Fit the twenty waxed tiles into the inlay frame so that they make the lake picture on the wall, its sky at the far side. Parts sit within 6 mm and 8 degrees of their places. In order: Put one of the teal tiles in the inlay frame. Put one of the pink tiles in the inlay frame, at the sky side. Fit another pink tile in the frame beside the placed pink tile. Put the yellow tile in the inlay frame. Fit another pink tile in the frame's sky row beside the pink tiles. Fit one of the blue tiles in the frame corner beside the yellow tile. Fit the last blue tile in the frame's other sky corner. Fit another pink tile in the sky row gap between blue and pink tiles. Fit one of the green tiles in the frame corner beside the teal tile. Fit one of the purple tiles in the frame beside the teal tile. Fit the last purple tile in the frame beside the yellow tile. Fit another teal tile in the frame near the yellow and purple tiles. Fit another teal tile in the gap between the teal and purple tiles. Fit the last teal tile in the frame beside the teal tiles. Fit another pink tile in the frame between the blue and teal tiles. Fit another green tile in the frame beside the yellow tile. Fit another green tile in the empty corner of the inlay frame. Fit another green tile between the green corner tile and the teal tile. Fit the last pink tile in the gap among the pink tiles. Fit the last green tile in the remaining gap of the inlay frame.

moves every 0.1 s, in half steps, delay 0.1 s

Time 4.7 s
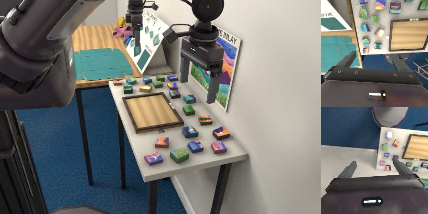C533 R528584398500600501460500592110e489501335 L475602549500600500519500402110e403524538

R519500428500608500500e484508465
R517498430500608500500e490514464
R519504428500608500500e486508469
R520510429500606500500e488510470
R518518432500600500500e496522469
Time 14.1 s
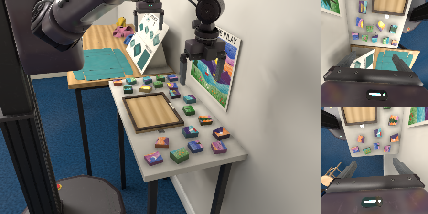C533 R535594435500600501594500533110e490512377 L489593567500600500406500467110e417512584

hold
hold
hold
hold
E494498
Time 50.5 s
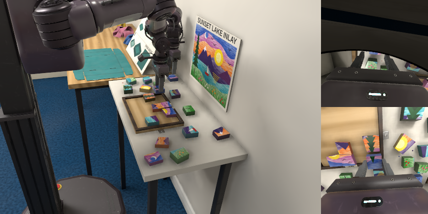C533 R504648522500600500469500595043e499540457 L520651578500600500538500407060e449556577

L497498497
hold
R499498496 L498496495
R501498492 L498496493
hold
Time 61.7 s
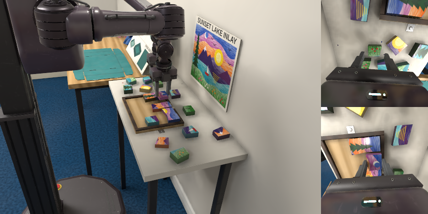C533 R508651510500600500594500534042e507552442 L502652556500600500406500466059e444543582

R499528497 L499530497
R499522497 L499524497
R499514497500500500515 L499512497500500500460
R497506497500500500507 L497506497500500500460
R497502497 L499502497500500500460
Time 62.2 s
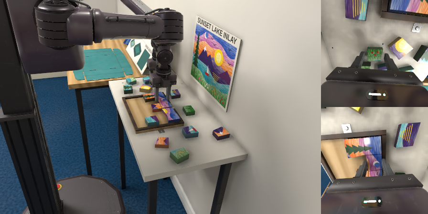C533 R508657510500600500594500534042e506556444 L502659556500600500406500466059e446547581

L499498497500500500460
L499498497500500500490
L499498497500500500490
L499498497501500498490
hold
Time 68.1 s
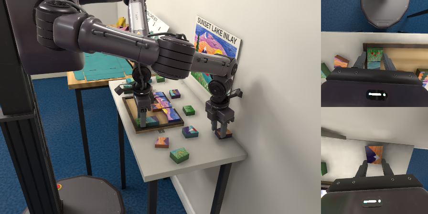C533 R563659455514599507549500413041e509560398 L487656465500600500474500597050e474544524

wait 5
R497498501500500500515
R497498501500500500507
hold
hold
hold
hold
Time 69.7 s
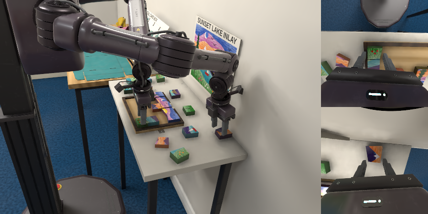C533 R564654455513599508549500413048e509559397 L488653465500600500474500597050e474542525

R499478502 L522484550500532500500
R499492504 L536494577500550500500
R501496504 L549496596500564500500
R501498503500502500500 L555498609498572499500
R501498503 L556498611498576499500e482480555
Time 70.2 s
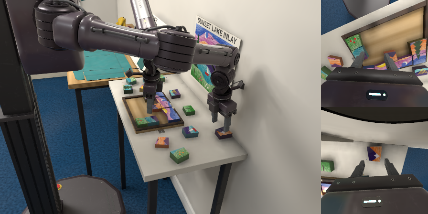C533 R564651455513599507548500412059e509556397 L497650483500600500518500598059e472534534

R501498503 L556498611500576500500e484506564
R501496503500502500500 L556498611500576500500e484528569
R501498503 L556500611500576500500e484538564
R501498503 L556500611501576498500e483536553
R501498503501502498500 L552502605501572498500e487532538
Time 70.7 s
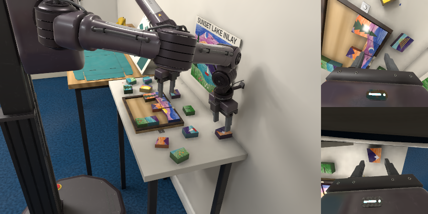C533 R565651456513599507547500412059e510556398 L514650514500600500578500563059e467535552

R501498503 L547502595501566498500e492526523
L533502569502550501500e499526510
L518500540502528501500e501518503
R498498499 L507502517500512500500e503514499
L502498505501504498500
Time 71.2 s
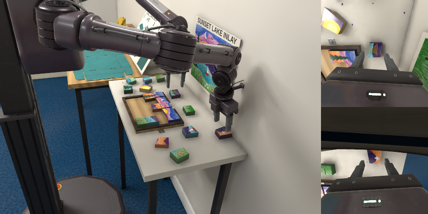C533 R566651456514599508546500411059e510556399 L523651533500600500597500522059e464542559

hold
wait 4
L496500499
hold
hold
hold
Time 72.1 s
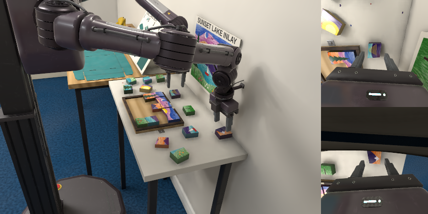C533 R566651456514599508546500411059e510556399 L524651533500600500598500521059e464542559

L496506501
L496516501
L496528499500502500500
L498532499
L497528501
L496520501500500500460e506526496
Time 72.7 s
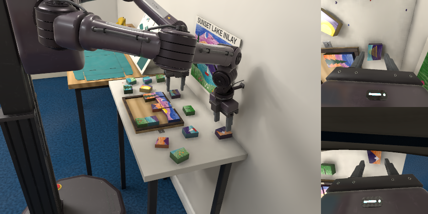C533 R566651456514599508546500411059e510556399 L524656533500600500598500521059e465546558

L497510501500500500460
L497504501500500500460
L497500501
L496500501500500500460
L496500501500500500490
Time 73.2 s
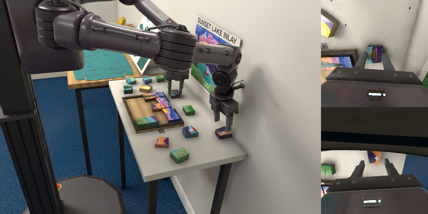C533 R566651456514599508546500411059e510556399 L524659533500600500598500521044e465549558

L497500501500500500490
L497500501500500500490
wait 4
L496486501
L496472501
L498454499
L494444494
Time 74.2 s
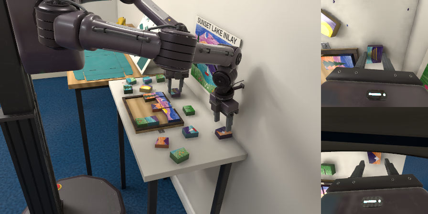C533 R566651456514599508546500411059e510556399 L523657533500600500598500521044e465547559

L485450478
L473464456
L457482430500498500500
L445494404
L436500392
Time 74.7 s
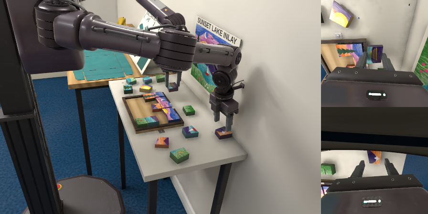C533 R566651456514599508546500411059e510556399 L518646523500600500598500521044e463540560

L436500388
L436502388
L435504390499498502500
L442506401
L451508417
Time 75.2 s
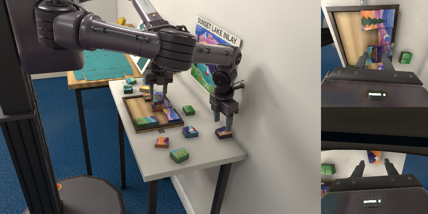C533 R566651456514599508546500411059e510556399 L501647493500600500598500522044e469543550

L466506446498500499500
L482502474
L490500492
L496500499
hold
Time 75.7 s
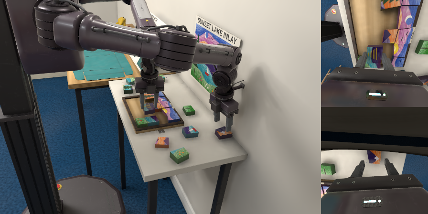C533 R566651456514599508546500411059e510556399 L494648480500600500597500522044e471546542

hold
R496504501500504500500 L497506501
R496514501500506500500 L497514501
R496524501500504500500 L497524501
R496528501500502500500 L497530501
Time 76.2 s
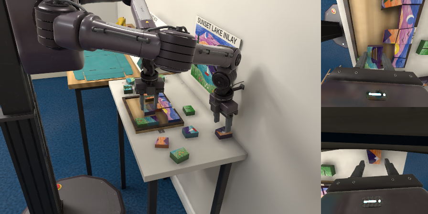C533 R566652456514599507544500410059e510557399 L494650479500600500597500522044e472547542

R498524499500502500500 L497526501
R498516499498502499460 L497518501501500498514
R496508501498500499460 L497510501501500498506
R497502501500500500460 L497504501
R497500501
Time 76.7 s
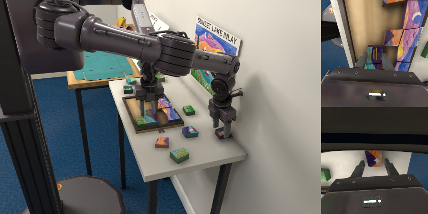C533 R566658456514599506543500410059e510560401 L494656480500600500597500522044e472551540

R497498501500500500460
R497498501500500500460
R497498501500500500490
R496498501501500498490
R496498501501500498490
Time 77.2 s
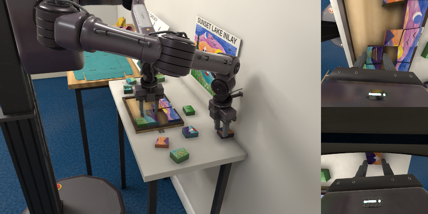C533 R566659456514599507543500409042e510560401 L494657480500600500597500522050e472551540

hold
hold
hold
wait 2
R497484501 L497490501
R497468501 L497480501
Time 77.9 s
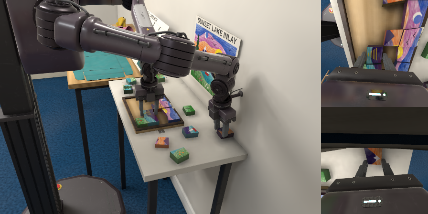C533 R566659456514599507543500409042e510560401 L494657480500600500597500522050e472551540

R496452501 L496472505
R492444504500496500500 L495468513500498500507
R478450513499486502500 L494476540
R460464528499474502500 L492488569500496500500
R435480545498458499500 L491496597500494500500
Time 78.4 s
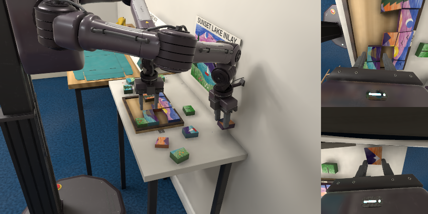C533 R564647457514599508547500412042e510555398 L493650483500600500597500523050e470547545

R415492559498444499500e502488507 L490498613500492500500e457480585
R405498564500436500500e505490515 L489498621500492500500
R403498565502434501500e506494519 L489498621500492500500
R401500564500434500500 L489500621500492500500
R402498567500434500500 L489500621500492500500
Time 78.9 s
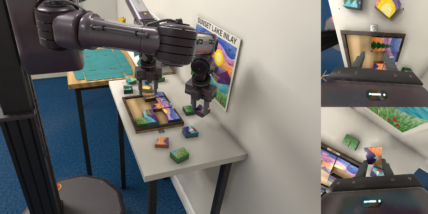C533 R542645473508599513585500447042e510552398 L491650514501600500595499530057e458542568

R404498568500434500500 L489498621500492500500
R404500568499434502500 L489500621500492500500
R403502565499434502500e506496566 L491500622502492501500
R405504564502436501500e504496567 L489502619502494501500e440510538
R414506556502442501500 L490502607500494500500
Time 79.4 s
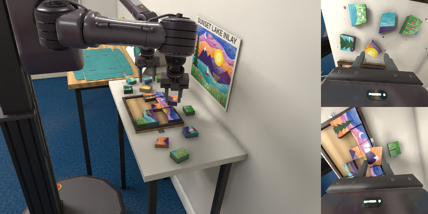C533 R516645491499599515600500508042e512551411 L489650547500600500593500537057e438540585

R426508548500450500500 L489502590500494500500
R451504531500468500500 L496500558502496501500
R476504513502484501500 L499500527502498501500e492510506
R492502499502494501500 L500498506
R497498497 L498498499
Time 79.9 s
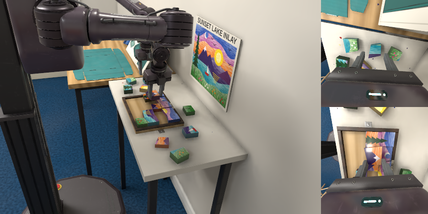C533 R500647503493599514589500545042e511552424 L487651568500600500591500541057e427543591

hold
hold
hold
hold
R501500496 L499498496
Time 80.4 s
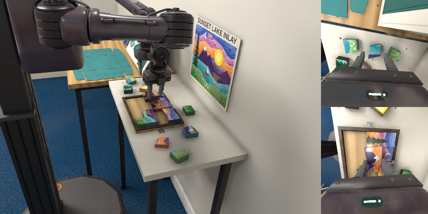C533 R499647503493599514589500546042e511552424 L487651569500600500591500541057e427543591

R502500494 L500498494
hold
hold
hold
R499506497 L501506498
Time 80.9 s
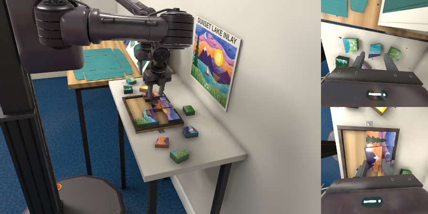C533 R500647502493599514589500546042e511552424 L487651568500600500591500541057e427543591

R497514497 L501516498
R497522497 L501526498
R499526497 L501530498500502500500
R499524497 L501526498
R499518497500500500514 L499520497500500500460
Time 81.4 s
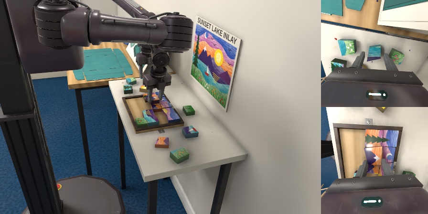C533 R500653502493599514589500546042e511554425 L488657568500600500592500540057e430546590

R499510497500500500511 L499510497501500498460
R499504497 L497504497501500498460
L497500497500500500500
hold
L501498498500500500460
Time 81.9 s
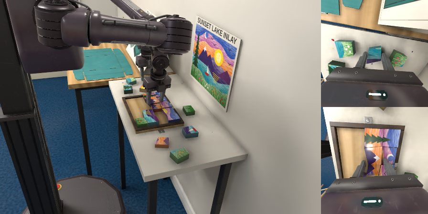C533 R499655502493599514589500546053e511556425 L488660568500600500592500540042e430547590

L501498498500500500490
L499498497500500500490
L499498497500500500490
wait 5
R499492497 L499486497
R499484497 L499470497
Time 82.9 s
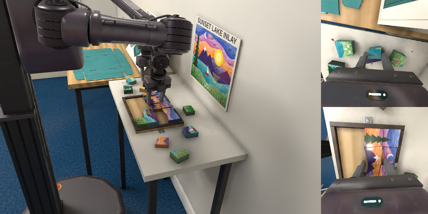C533 R500655502493599514589500546053e511556425 L488659568500600500592500540041e430547590

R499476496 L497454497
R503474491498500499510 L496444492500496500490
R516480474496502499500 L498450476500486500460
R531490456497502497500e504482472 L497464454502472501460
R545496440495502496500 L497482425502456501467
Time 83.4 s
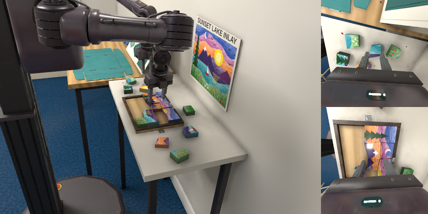C533 R502650499494599512589500545060e512553423 L488648565500600500588500547032e427543591

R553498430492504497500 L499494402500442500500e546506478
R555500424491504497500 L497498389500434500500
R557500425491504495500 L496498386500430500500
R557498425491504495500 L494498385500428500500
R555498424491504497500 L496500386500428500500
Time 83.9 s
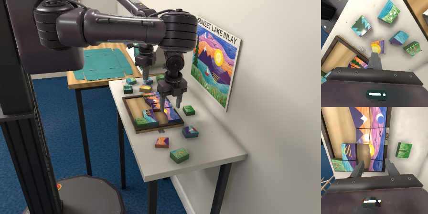C533 R517650479498600505591500542063e512549410 L487646537500600500547500588000e438545585

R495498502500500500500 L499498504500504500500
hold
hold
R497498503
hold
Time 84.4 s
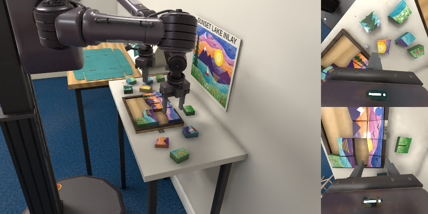C533 R518649478498600504591500541063e512549408 L487646535500600500543500590000e441547584

L499498496500500500540
R500500494 L499500502500502500540
R503500492 L498500512500506500540
R514500478498500499500 L501504534500520500540
R529500459497502497500 L503508558500536500540
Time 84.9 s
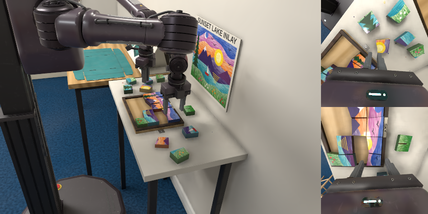C533 R520650476498600504591500542063e512549407 L487646536500600500547500588022e441547584

R544502443497504497500e496490471 L504510578500550500528
R549504433496504499500 L505512589500558500500e469488516
R549502435 L505512589500558500500
R540502442498502499500 L506508579500552500500
R530500458 L503506556501538498500
